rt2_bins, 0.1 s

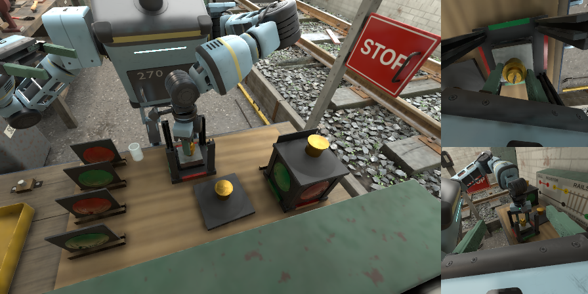R 312 -256 352, 37 92 -15, 93 -37 5, 110. L 436 13 100, 0 0 -100, -90 43 0, 41. Base. Camera 883 -55 578, -63 25 -73, 34 94 3

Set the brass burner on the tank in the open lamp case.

0 128 128 128 128 128 128 0 128 128 129 129 128 87 183 128 128 128
